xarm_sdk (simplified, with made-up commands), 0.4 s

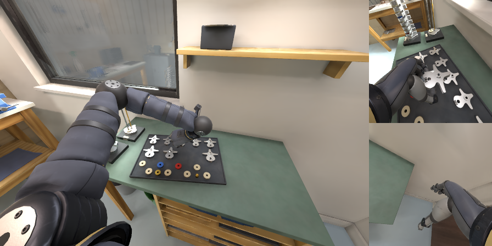R 516 -360 278, 0 0 -100, 100 0 0, 96, tips 15 -12 123, 21 106 124, 4 106 125, -13 107 122, -28 104 102. L 515 288 103, 42 10 -90, 40 -91 8, 29, tips 15 -17 110, 16 -77 111, 6 -45 63, -10 -42 56, -22 -42 51. Base. Head 30 36. Camera 126 44 554, 69 41 -59, 51 -86 0
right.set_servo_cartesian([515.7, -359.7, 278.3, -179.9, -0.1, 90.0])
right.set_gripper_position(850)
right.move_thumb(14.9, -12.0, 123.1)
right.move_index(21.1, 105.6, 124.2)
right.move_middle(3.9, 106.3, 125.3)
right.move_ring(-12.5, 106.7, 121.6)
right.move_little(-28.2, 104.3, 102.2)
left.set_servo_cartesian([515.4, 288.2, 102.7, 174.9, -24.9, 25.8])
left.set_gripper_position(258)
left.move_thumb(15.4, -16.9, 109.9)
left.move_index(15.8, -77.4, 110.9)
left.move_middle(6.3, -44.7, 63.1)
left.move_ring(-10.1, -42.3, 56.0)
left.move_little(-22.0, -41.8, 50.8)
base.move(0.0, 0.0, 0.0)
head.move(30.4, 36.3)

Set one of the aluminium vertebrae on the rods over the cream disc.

right.set_servo_cartesian([515.0, -359.1, 278.9, -180.0, 0.0, 90.0])
left.set_servo_cartesian([518.0, 382.2, 182.2, 169.0, -22.6, 25.5])
left.set_gripper_position(124)
left.move_thumb(16.4, -27.5, 108.3)
left.move_index(17.6, -66.4, 107.5)
left.move_ring(-10.5, -41.8, 56.5)
left.move_little(-21.3, -41.0, 50.7)
head.move(30.3, 36.3)
